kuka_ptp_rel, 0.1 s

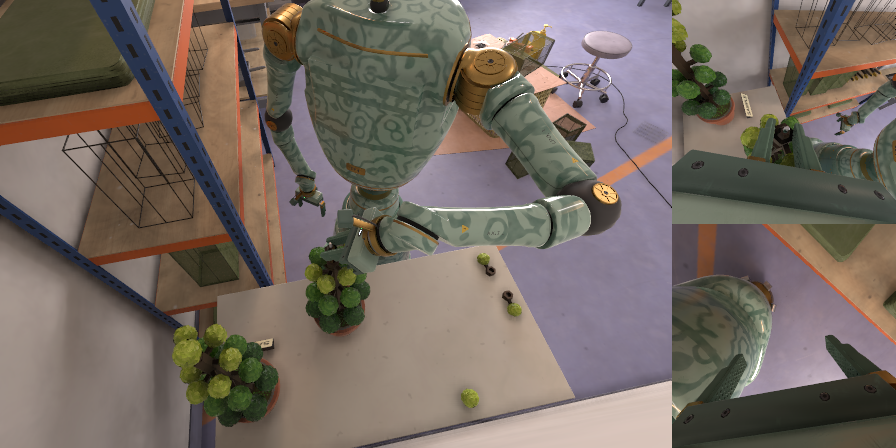R joints 3 24 -93 41 -2 -19 -76, 28 -284 500, 0 1 -100, -1 -100 -1, 110. L joints 81 54 -76 112 121 -62 169, 456 105 1130, 13 -72 -68, -98 -19 1, 24. Torso joints 408. Base. Camera 726 303 1715, -46 -31 -83, -49 87 -5

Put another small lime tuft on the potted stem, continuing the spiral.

R: PTP_REL {A1 0.03, A2 0.00, A3 -0.04, A4 0.02, A5 0.08, A6 -0.02, A7 -0.03}
L: PTP_REL {A1 -0.82, A2 -0.14, A3 -0.17, A4 -0.38, A5 -0.57, A6 0.58, A7 -0.78}
L: GRIP(16.4)
